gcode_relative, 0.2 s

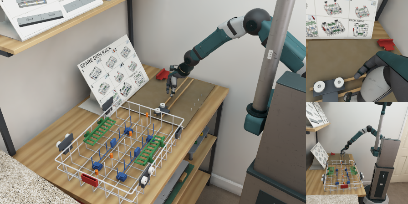R 34 650 107, -39 -4 -92, 52 81 -25, 22, tips 15 21 125, 15 72 126, 6 44 74. Base. Camera -1046 -105 998, 63 51 -58, 63 -78 0

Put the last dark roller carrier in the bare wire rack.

G91 G1 X-12.5 Y15.2 Z-15.5 A4.9 B-4.4 C8.2 S21.6
